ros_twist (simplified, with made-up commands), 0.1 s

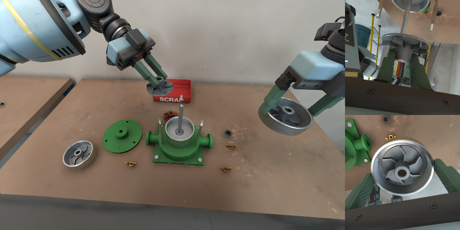R 407 -255 266, 0 0 -100, 0 -100 0, 102. L 479 60 285, -40 -69 -60, 87 -50 -1, 25. Base. Camera 193 5 482, 64 4 -77, 6 -100 0

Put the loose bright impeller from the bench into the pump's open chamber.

right_twist: {linear: {x: 0.000, y: 0.000, z: 0.000}, angular: {x: 0.00, y: 0.00, z: 0.00}}
right_gripper: {position: 0.085}
left_twist: {linear: {x: -0.007, y: -0.003, z: 0.003}, angular: {x: 0.00, y: 0.00, z: 0.00}}
left_gripper: {position: 0.010}
cmd_vel: {linear: {x: 0.000, y: 0.000}, angular: {z: 0.00}}
